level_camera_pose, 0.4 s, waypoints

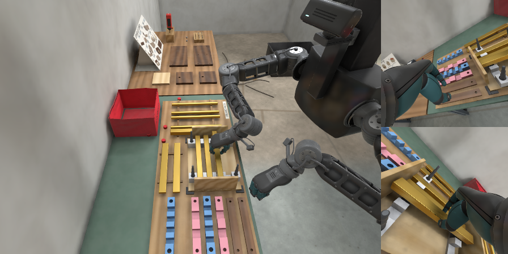R 112 825 664, -5 98 18, -100 -4 -2, 10, tips 15 29 124, 16 64 125, 7 45 63, -10 43 56. L 230 727 406, 0 100 0, 96 0 28, 12, tips 15 -28 124, 15 -66 125, 6 -44 74, -10 -40 66. Base. Camera 1698, -1 70 71, 100 1 0
R528706416495598518400496498010t500500500i500500500m500500500r500500500 L558682351500600500596500528012t500500500i500500500m500500500r500500500 B500500500

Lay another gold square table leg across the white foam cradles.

R528707416495598518400495498000t501511497i502489496r500499501 L557682351500600500596501528012i500501500
